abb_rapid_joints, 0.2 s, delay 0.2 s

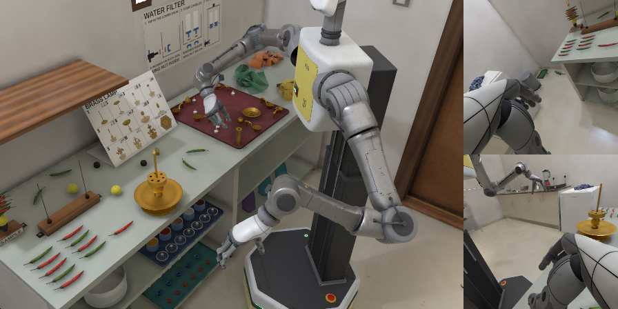R joints 12 72 -34 114 120 -68 -32, 340 -300 153, -62 26 -74, 38 92 0, 28, tips 14 20 134, 17 81 135, 7 47 80, -11 44 71. L joints -18 48 14 135 37 -78 30, 421 499 224, 0 0 -100, -99 -17 0, 104, tips 9 10 133, 25 -112 135, 7 -113 135, -11 -113 131. Torso joints 842. Base. Camera 601 1301 1189, -14 -79 -60, -99 16 2
T_ROB_R: MoveAbsJ [12.4,72.3,-34.5,114.5,120.4,-67.9,-32.4], vmax, fine, tool0;
T_ROB_R: g_MoveTo 27.8;
T_ROB_R: Set_thumb [13.6,20.1,133.8];
T_ROB_R: Set_index [16.7,81.5,135.1];
T_ROB_R: Set_middle [6.7,46.7,80.4];
T_ROB_R: Set_ring [-10.7,43.9,71.3];
T_ROB_L: MoveAbsJ [-18.2,48.4,13.6,134.8,37.1,-78.5,29.7], vmax, fine, tool0;
T_ROB_L: g_MoveTo 103.7;
T_ROB_L: Set_thumb [8.8,10.0,133.1];
T_ROB_L: Set_index [24.9,-112.4,134.9];
T_ROB_L: Set_middle [6.5,-112.6,135.3];
T_ROB_L: Set_ring [-11.4,-113.3,131.3];
Set_torso [842.2];
Set_base [0.0,0.0,0.0];

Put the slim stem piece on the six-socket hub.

T_ROB_R: MoveAbsJ [10.4,71.5,-37.7,109.8,119.6,-79.5,-45.3], vmax, fine, tool0;
T_ROB_R: Set_thumb [13.4,19.9,133.8];
T_ROB_R: Set_index [16.7,81.6,135.1];
T_ROB_R: Set_middle [6.0,46.7,80.6];
T_ROB_R: Set_ring [-10.7,43.9,71.4];
T_ROB_L: MoveAbsJ [-18.1,48.4,13.5,134.8,37.1,-78.5,29.7], vmax, fine, tool0;
Set_base [0.1,0.0,0.0];
